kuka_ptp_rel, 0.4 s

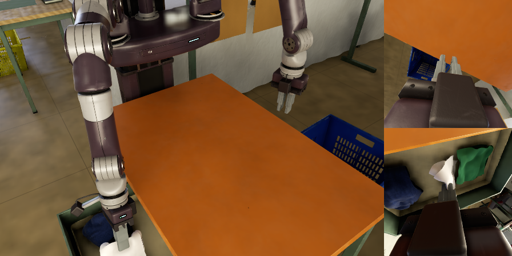R joints 25 82 3 78 -1 -4 -115, 525 -401 770, 32 -15 -94, 95 5 31, 3. L joints 4 42 22 92 0 23 -74, 465 213 922, 0 0 -100, -94 -35 0, 16. Torso joints 803. Base. Camera 992 -461 1481, -67 41 -62, 54 84 -3

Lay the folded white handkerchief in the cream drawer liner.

R: PTP_REL {A1 1.79, A2 -12.21, A3 52.63, A4 -44.03, A5 -0.61, A6 0.90, A7 -1.06}
R: GRIP(3.4)
L: PTP_REL {A1 0.01, A2 1.78, A3 -2.44, A4 1.40, A5 0.01, A6 -0.73, A7 -0.02}
SET_torso({t1 3.2})
